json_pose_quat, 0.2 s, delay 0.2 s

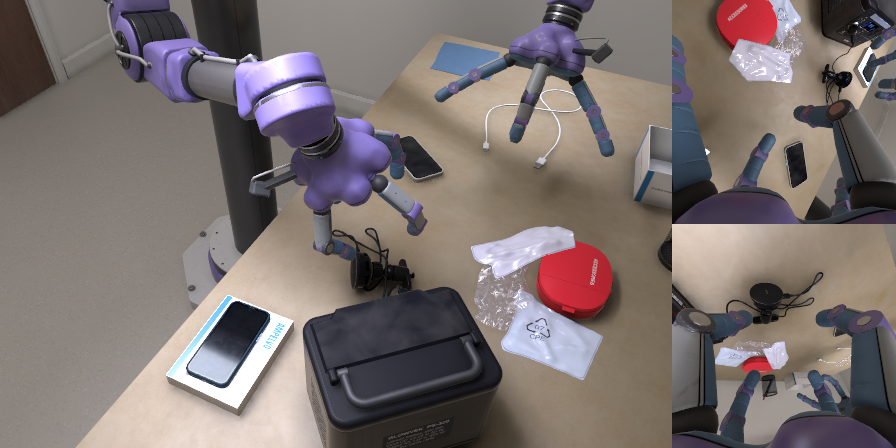R 713 -278 151, 9 45 -89, -16 89 44, 122, tips 0 -71 179, 71 0 179, 0 71 179, -71 0 179. L 756 48 148, 14 -61 -78, 30 -73 62, 46, tips 0 33 179, 146 0 157, 0 -33 179, -146 0 157. Camera 1114 -758 736, -50 51 -70, 71 70 0
{"right": {"position": [0.713, -0.278, 0.151], "rotation": [0.064, -0.065, 0.969, 0.230], "gripper": 0.122, "thumb": [0.000, -0.071, 0.179], "index": [0.071, 0.000, 0.179], "middle": [0.000, 0.071, 0.179], "ring": [-0.071, 0.000, 0.179]}, "left": {"position": [0.756, 0.048, 0.148], "rotation": [0.330, 0.929, 0.167, 0.015], "gripper": 0.046, "thumb": [0.000, 0.033, 0.179], "index": [0.146, 0.000, 0.157], "middle": [0.000, -0.033, 0.179], "ring": [-0.146, 0.000, 0.157]}}

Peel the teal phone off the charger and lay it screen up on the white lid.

{"right": {"position": [0.703, -0.277, 0.167], "rotation": [0.059, -0.067, 0.968, 0.233], "gripper": 0.123, "thumb": [0.000, -0.072, 0.179]}, "left": {"rotation": [0.329, 0.929, 0.168, 0.015], "gripper": 0.045, "middle": [0.000, -0.032, 0.179]}}
